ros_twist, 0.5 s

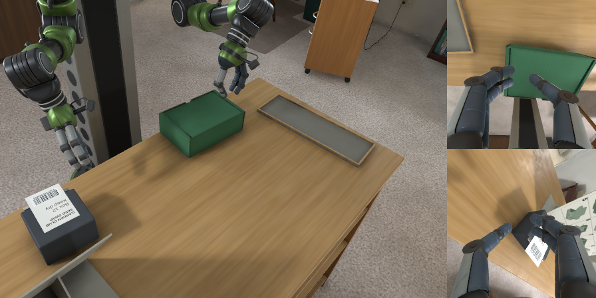R 422 -382 110, 76 -10 -64, 53 -47 70, 30, tips 0 -25 146, 12 23 147, -12 23 147. L 481 66 147, 4 0 -100, -5 -100 0, 24, tips 0 21 146, 12 -20 146, -12 -20 147. Base. Camera 1033 -637 746, -45 58 -68, 73 68 9

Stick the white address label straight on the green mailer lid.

right_twist: {linear: {x: -0.044, y: -0.150, z: 0.012}, angular: {x: -0.47, y: -0.17, z: 0.36}}
right_gripper: {position: 0.031}
right_thumb: {thumb_x: 0.000, thumb_y: 0.000, thumb_z: 0.000}
right_index: {index_x: 0.000, index_y: 0.000, index_z: 0.000}
right_middle: {middle_x: 0.000, middle_y: 0.000, middle_z: 0.000}
left_twist: {linear: {x: 0.000, y: -0.001, z: 0.000}, angular: {x: 0.00, y: 0.00, z: 0.00}}
left_gripper: {position: 0.024}
left_thumb: {thumb_x: 0.000, thumb_y: 0.000, thumb_z: 0.000}
left_index: {index_x: 0.000, index_y: 0.000, index_z: 0.000}
left_middle: {middle_x: 0.000, middle_y: 0.000, middle_z: 0.000}
cmd_vel: {linear: {x: 0.000, y: 0.000}, angular: {z: 0.000}}
